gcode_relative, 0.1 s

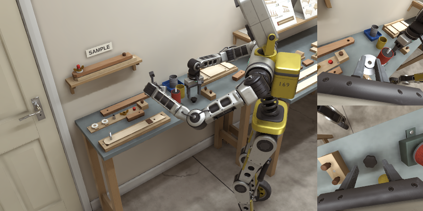R 429 -127 896, 0 0 -100, 65 76 0, 64. L 571 77 1031, 12 -81 -57, -99 -14 0, 25. Base. Camera -15 1486 2030, 32 -75 -59, -94 -35 -6

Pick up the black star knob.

T2 G91 G1 X-8.9 Y-13.9 Z2.2 A0.1 B0.0 C3.4 S0.4
